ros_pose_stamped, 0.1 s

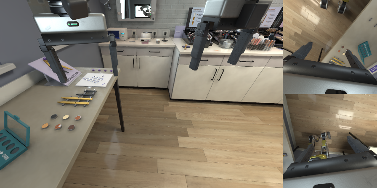R 335 -282 315, 0 0 -100, 0 -100 0, 110. L 403 20 293, 0 0 -100, 0 100 0, 110. Base. Head -17 37. Camera 123 -26 419, 77 -23 -60, -29 -96 0
right_pose: {position: {x: 0.3345, y: -0.2820, z: 0.3150}, orientation: {x: -1.000, y: 0.001, z: 0.000, w: 0.000}}
right_gripper: {position: 0.1100}
left_pose: {position: {x: 0.4029, y: 0.0202, z: 0.2931}, orientation: {x: 0.001, y: -1.000, z: 0.000, w: 0.000}}
left_gripper: {position: 0.1100}
base: {forward: 0.0000, left: 0.0000, turn_left: 0.000}
head: {pan: -0.295, tilt: 0.638}

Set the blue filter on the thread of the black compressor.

right_pose: {position: {x: 0.3350, y: -0.2812, z: 0.3150}, orientation: {x: -1.000, y: 0.001, z: 0.000, w: 0.000}}
left_pose: {position: {x: 0.4029, y: 0.0210, z: 0.2931}, orientation: {x: 0.001, y: -1.000, z: 0.000, w: 0.000}}
base: {forward: -0.0003, left: 0.0000, turn_left: 0.093}
